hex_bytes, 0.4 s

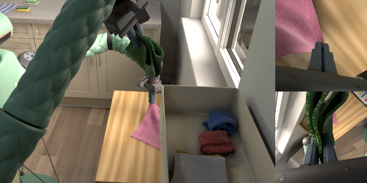R 11 309 697, 33 87 36, -59 49 -64, 10. L 93 852 1171, 2 100 -2, -50 3 87, 3. Camera 933, 1 56 83, 100 -3 0

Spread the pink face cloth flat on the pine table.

82A8027FE7F97FD800F327F880E80A800800801F30
